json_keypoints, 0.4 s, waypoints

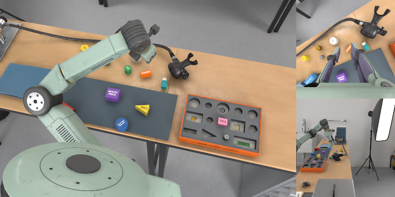R 691 16 164, 41 0 -91, -44 -88 -19, 31. Camera 88 -147 1000, 45 12 -89, 22 -98 -2
{"arm": {"points": [641.1, 16.1, 273.5, 701.8, 38.1, 169.2, 679.5, -6.9, 159.2]}}

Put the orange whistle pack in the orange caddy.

{"arm": {"points": [679.0, 25.0, 267.0, 717.8, 37.2, 151.2, 678.8, 4.4, 146.0]}}
